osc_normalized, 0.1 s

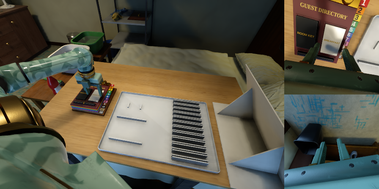R 23 -442 456, 10 -41 -91, 79 59 -18, 30. L 351 549 875, 0 4 -100, 48 -87 -3, 61. Base. Head 39 46. Camera 134 51 1360, 54 44 -72, 63 -78 0

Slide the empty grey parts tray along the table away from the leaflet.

[0.000, 0.000, 0.000, 0.000, 0.000, 0.000, 0.46, -0.012, -0.121, 0.043, -0.043, 0.012, 0.122, -0.11, 0.000, 0.000, 0.000, 0.000, 0.000]
